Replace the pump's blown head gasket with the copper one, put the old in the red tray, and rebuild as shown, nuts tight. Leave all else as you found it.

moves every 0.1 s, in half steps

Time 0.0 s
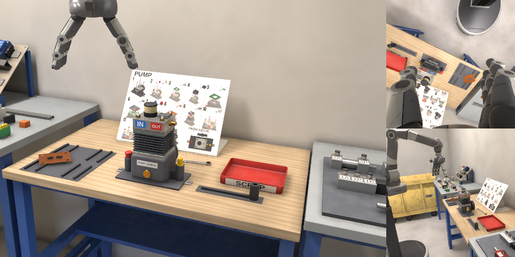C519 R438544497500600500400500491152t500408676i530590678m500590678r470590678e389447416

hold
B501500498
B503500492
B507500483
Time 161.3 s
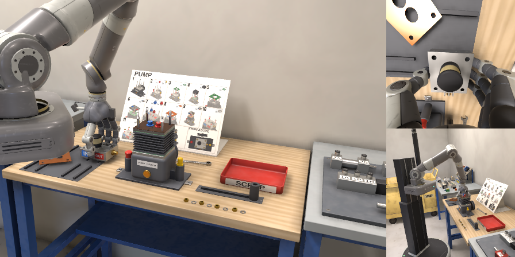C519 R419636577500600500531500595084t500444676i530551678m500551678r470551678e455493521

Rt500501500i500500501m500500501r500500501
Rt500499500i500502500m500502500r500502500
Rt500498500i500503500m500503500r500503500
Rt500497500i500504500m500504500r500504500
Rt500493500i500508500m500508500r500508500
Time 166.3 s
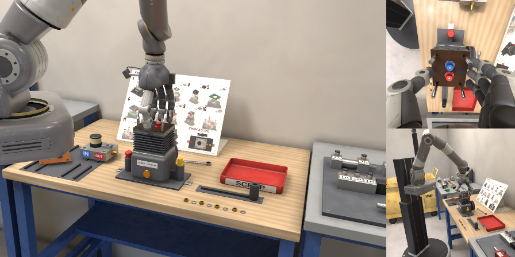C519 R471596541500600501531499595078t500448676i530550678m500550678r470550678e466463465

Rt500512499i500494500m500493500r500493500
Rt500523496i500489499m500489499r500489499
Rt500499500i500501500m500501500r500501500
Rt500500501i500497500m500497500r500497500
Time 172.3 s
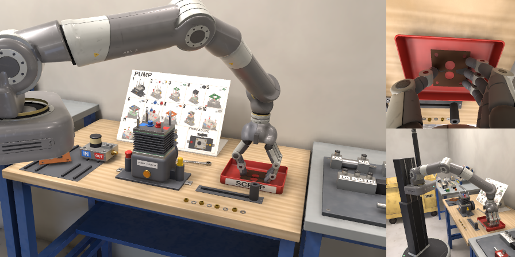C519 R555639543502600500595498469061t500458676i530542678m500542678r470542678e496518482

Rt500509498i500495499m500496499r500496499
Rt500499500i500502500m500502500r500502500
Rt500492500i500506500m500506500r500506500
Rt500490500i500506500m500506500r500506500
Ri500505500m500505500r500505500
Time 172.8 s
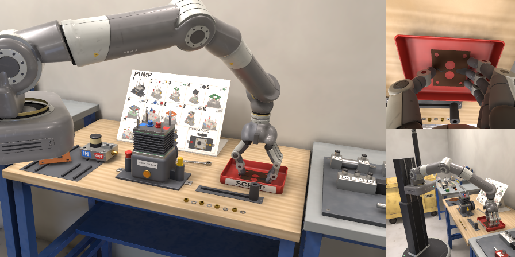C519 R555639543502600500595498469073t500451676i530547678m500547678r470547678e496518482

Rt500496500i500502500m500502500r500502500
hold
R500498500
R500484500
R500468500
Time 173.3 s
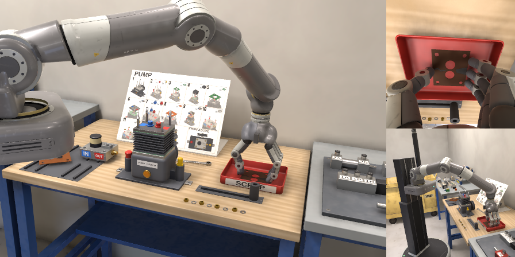C519 R555637543502600500595498469076t500449676i530548678m500548678r470548678e496517482

R501448499500498500500
R501432499500494500500
R500412500500486500500
R499400499499480501500e486448482
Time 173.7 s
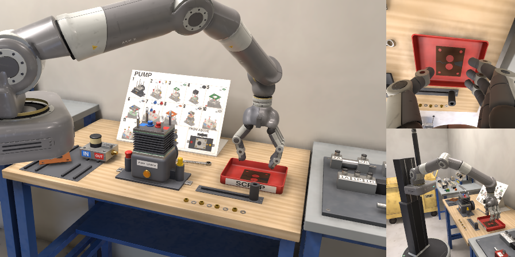C519 R556622543502600500597498474076t500449676i530548678m500548678r470548678e494507480

R499396499499476501500
R501396499499476501500
R500396500499476501500
R496396502500474500500
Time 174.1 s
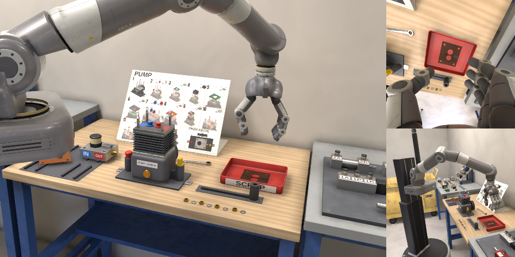C519 R555599543502600500600498493076t500449676i530548678m500548678r470548678e489495477

R482400502500472500500
R465408503499470501500e474448481
R438428508499468501500e469446477
R417450511499468501500e464442478
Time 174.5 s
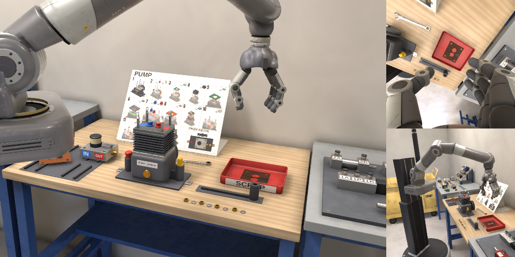C519 R547579544502600501599498516076t500449676i530548678m500548678r470548678e483483472

R403474511499470501500e462446479
R397490512499474501500e462452482
R396500510499476501500e464458486
R396500513500476503500e465462487
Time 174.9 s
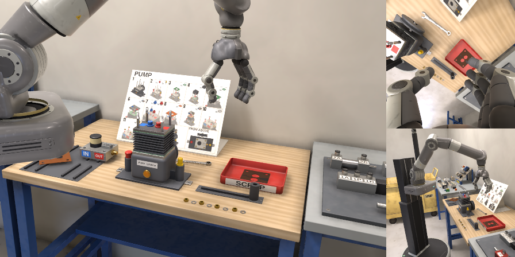C519 R525576547502600501593497537076t500449676i530548678m500548678r470548678e474471468

R396500513500476503500e467466492
R397500512499476501500e466470493
R396498513500474500500e467472494
R396498513501474501500
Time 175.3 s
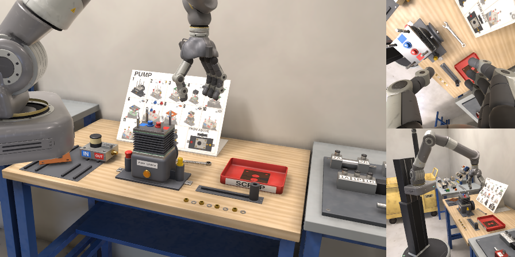C519 R501575550502600501584497554076t500449676i530548678m500548678r470548678e466464467

R396500510500476503500
R397500512499476501500
R396500513499476501500
R396500513499476501500
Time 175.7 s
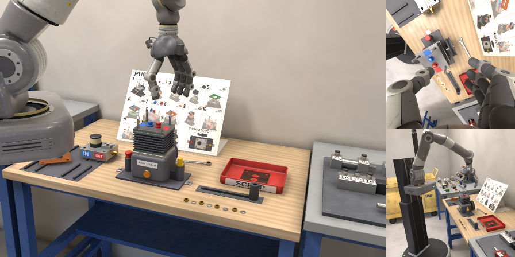C519 R478575553502600501572498569076t500449676i530548678m500548678r470548678e458458468

R397500512501474501500e478488507
R397500512501474501500e480490507
R397498512499476501500e479490514
R396498513499476501500e478492518
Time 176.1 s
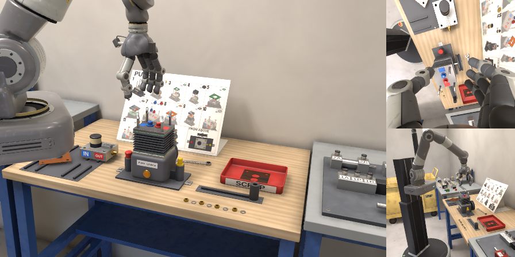C519 R455575556502600501557498582076t500449676i530548678m500548678r470548678e453456471

R396500513501476501500e480494519
R397500512501476501500e483496522
R397500512499474501500e483500528
R396500513499474501500e483502530
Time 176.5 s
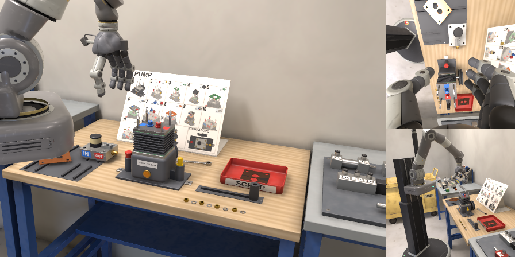C519 R431575559501600501540498592076t500449676i530548678m500548678r470548678e448455476

R396500513501476501500e483504533
R397500512501476501500e485506537
R397500512501476501500e483508542
R396500513499474501500
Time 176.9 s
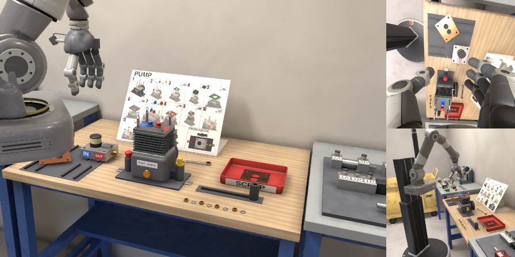C519 R408576563501600502522498598076t500449676i530548678m500548678r470548678e444456485

R397510512499472501500
R403526511501472501500
R420550511501470501500
R438572508501468501500
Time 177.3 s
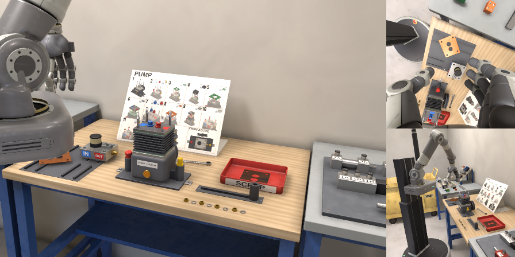C519 R387582566500600502499498600076t500449676i530548678m500548678r470548678e439461499

R463590504501468501500e502550569
R483600501501472501500e509556565
R497604500501474501500
R501602499501476501500
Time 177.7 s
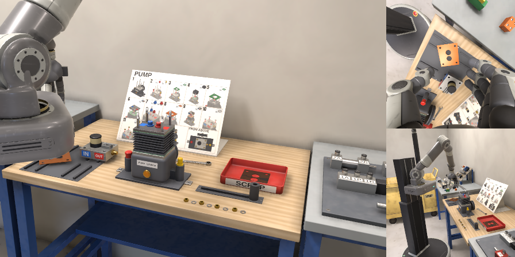C519 R381603566500600501477499597076t500449676i530548678m500548678r470548678e440473514

R501592499501478501500
R504578498501482501500
R506558500501486499500
R503540500501490499500
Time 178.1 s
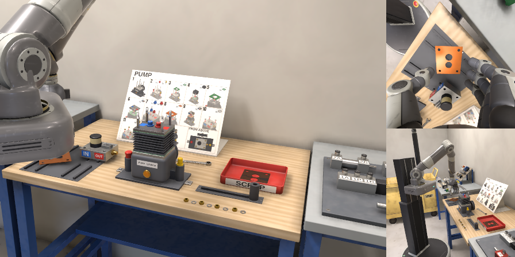C519 R381621566500600501463499593076t500449676i530548678m500548678r470548678e438483523

R500526500501494501500
R501516499e506514508
R501508499500498500500e504508504
Re501504501
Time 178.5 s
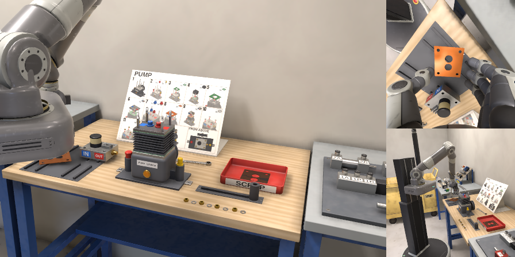C519 R382625566499600502460498591076t500449676i530548678m500548678r470548678e439486526

hold
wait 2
R500500500
hold
hold
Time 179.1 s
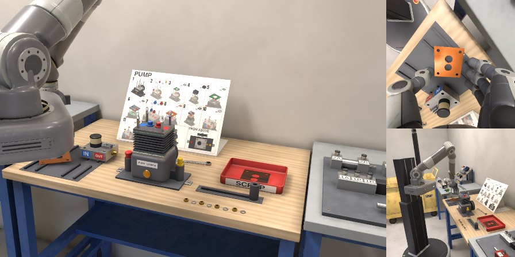C519 R381625566499600501460498591076t500449676i530548678m500548678r470548678e439486526

R503522497500504500500
R504546496500506500500
R503550497
R501540499
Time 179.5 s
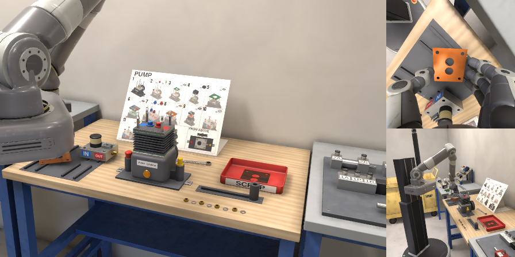C519 R382633566499600501462499593076t500449676i530548678m500548678r470548678e438490529

R501528499
R501520499
R500510500
hold
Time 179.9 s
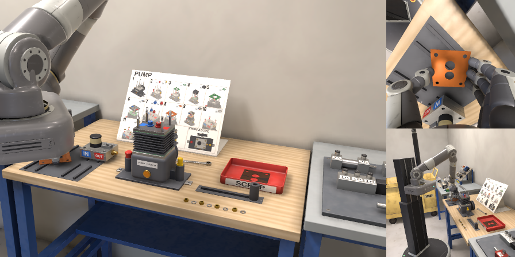C519 R382638566499600501462498592076t500449676i530548678m500548678r470548678e437493531

R500502500
hold
Rt500505500m500496500r500496500
Rm500495500r500495500
Rm500500501r500495500
Rt500505500m500501500r500501500
hold
Rt500505500
Rt500505500
hold
Rt500501500
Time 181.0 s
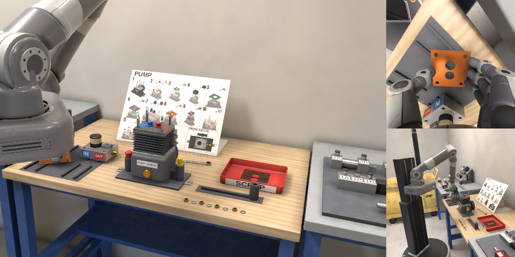C519 R382638565499600501462499592073t500452676i530549678m500548678r470547678e437493531

Rt500505500i500497500m500497500r500497500
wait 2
R500502500t500505500i500497500m500497500r500497500
R500492500i500496500m500497500r500497500
R501480499t500505500m500496500r500497500
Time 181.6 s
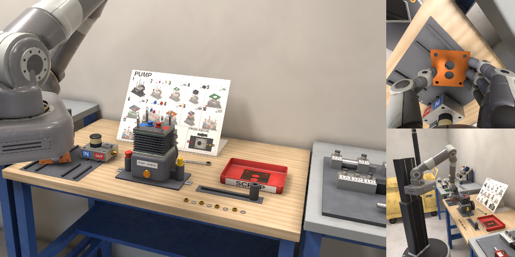C519 R382637566499600501462499592066t500456676i530546678m500546678r470544678e437493531

R501468499t500505499i500496499m500496499r500496499
R500456500t500506499i500496500m500495500r500495500
R500454500t500505500i500495500m500495500r500495500
R500474500i500495500m500495500r500496500
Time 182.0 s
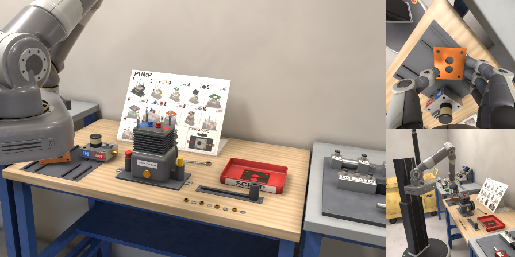C519 R382628566499600502462498592055t500462675i530541678m500540678r470539678e438487527

Rt500504500i500495500m500495500r500495500
R500502500t500504500i500495500m500495500r500495500
R500500500t500504500i500495500m500495500r500495500
Rt500504500i500495500m500495500r500495500
